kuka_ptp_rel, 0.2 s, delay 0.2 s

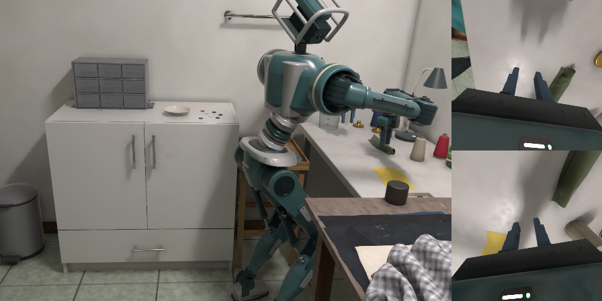R joints 77 26 -87 97 76 -88 -37, 457 -72 842, 3 0 -100, 95 30 3, 29. L joints 83 48 -91 103 -97 84 -52, 464 207 861, 3 -1 -100, 95 -30 3, 32. Torso joints 347. Base. Camera -842 -1400 1416, 36 87 -35, 93 -37 4

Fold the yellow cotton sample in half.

R: PTP_REL {A1 -0.07, A2 2.24, A3 -0.27, A4 2.60, A5 0.63, A6 0.01, A7 -6.32}
R: GRIP(26.1)
L: PTP_REL {A1 -0.33, A2 3.77, A3 0.03, A4 4.63, A5 -0.11, A6 0.19, A7 0.85}
L: GRIP(28.2)
